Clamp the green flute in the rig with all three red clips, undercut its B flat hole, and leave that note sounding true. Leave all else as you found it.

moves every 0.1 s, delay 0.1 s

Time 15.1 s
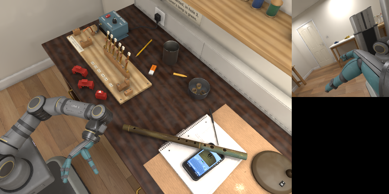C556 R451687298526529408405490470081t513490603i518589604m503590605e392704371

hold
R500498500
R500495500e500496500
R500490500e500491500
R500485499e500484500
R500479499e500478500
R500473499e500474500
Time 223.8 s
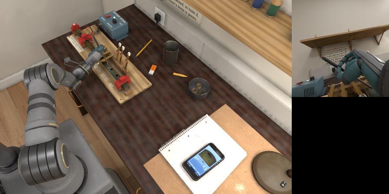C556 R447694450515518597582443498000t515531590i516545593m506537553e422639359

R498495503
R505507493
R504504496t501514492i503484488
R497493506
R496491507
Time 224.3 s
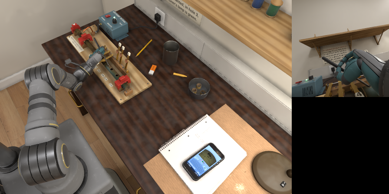C556 R447693451515518597582443498000t515531590i516545593m506537553e422639359

R501500499e495502499
R505507493e498504500
R506507493e498504500
hold
hold
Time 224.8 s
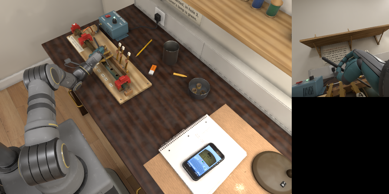C556 R447694450515518597582443498000t515531590i516545593m506537553e421639359

hold
hold
R497493505
R494489509
R500498501
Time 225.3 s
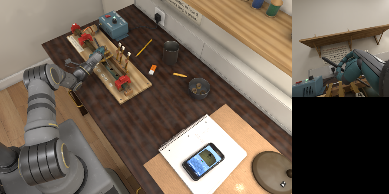C556 R447693451515518597582443498000t515531590i516545593m506537553e421639359

R507509491
R503503497
R496491507
R498495504
R505506493
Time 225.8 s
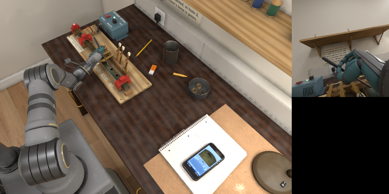C556 R446692452515518597582443498000t515531590i516545593m506537553e421639359

R503503497
R497492506
R499496503i504484487
R506507493
R503503496
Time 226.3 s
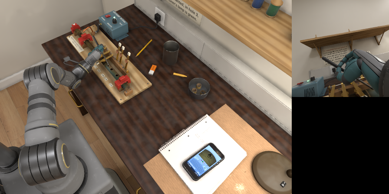C556 R446693451515518597582443498000t515531590i516545593m506537553e422639359

R496492506
R499495503
R505507493
R503503497
R496492507
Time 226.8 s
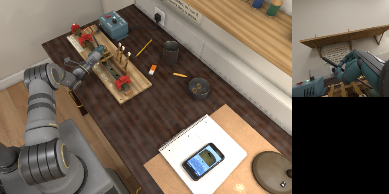C556 R447694450515518597582443498000t515531590i516545593m506537553e422639359

R499495503
R506507493e498504500
R504504496
R496492506
R499495503
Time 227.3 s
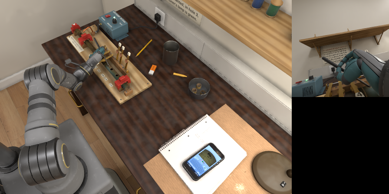C556 R447693451515518597582443498000t515531590i516545593m506537553e422639359

R505506493t501514493i504484486
R503503496
R496492506
R499496503
R506507493
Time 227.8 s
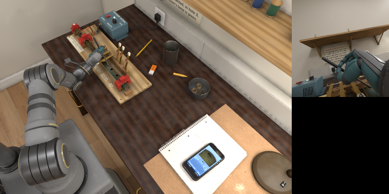C556 R446692452515518597582443498000t514530591i516545592m506537553e421639359

R504504496
R496492507
R498495503
R505507493
R503503496
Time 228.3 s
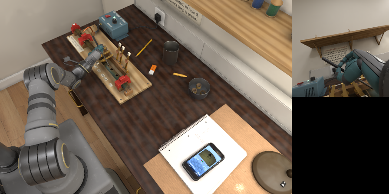C556 R446693451515518597582443498000t514530591i516545592m506537553e422639359

R497492506
R499495503
R506507493
R503503496
R496492507
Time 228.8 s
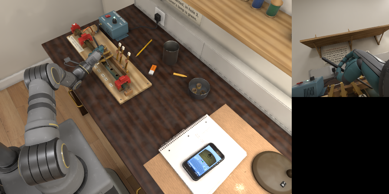C556 R447694450515518597582443498000t514530591i516545592m506537553e422639359

R498495503e495500499
R505507493e498504500
R503503496e497503500
R496491506
R499495503
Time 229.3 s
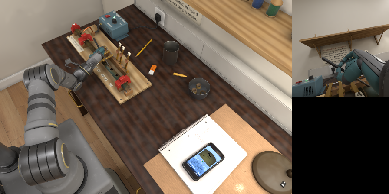C556 R447693451515518597582443498000t514530591i516545592m506537553e421639359

R506507493
R504505495
R497493506
R496491507
R501499499
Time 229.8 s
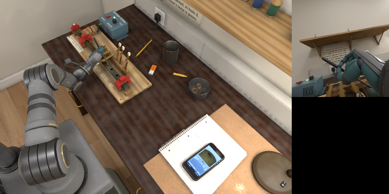C556 R446692452515518597582443498000t514530591i516545592m506537553e421639359

R505507493
R506507493
hold
hold
hold
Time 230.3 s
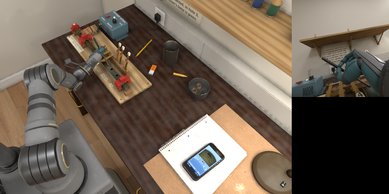C556 R447694450515518597582443498000t514530591i516545592m506537553e422640359

hold
R497493505
R494489508
R500498501
R507509491
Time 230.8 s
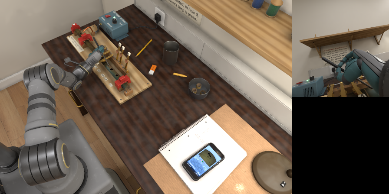C556 R446692452515518597582443498000t514530591i516545592m506537553e421639359

R503503497
R495490507
R498494504
R505506493
R504504496
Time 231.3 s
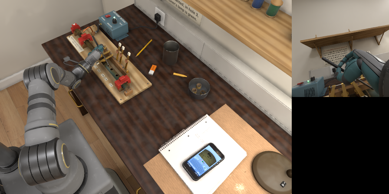C556 R446693451515518597582443498000t514530591i516545592m506537553e422639359

R496492506
R499496503
R505507493
R503503496
R496492507
